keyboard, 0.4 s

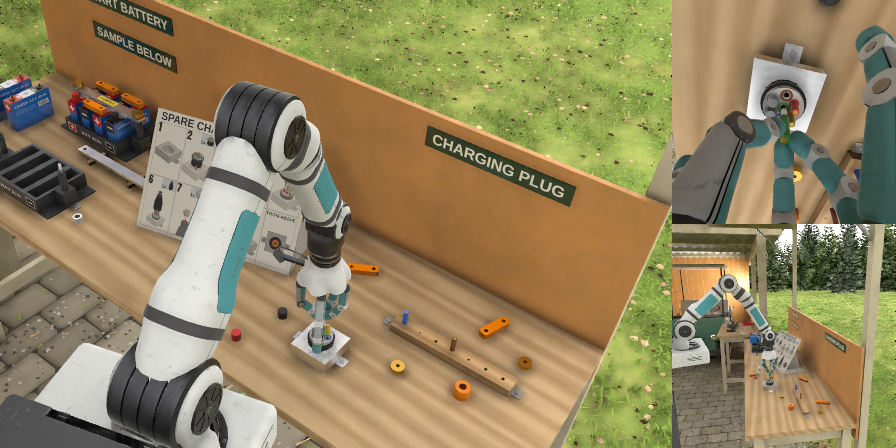R 30 1088 1004, 0 100 0, 98 0 22, 6, tips 0 -12 146, 89 -29 146, 7 9 147, -6 9 147, -90 -30 145. Base. Camera 1207, 3 65 76, 100 -5 0

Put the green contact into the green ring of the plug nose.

> d2 s1 x6
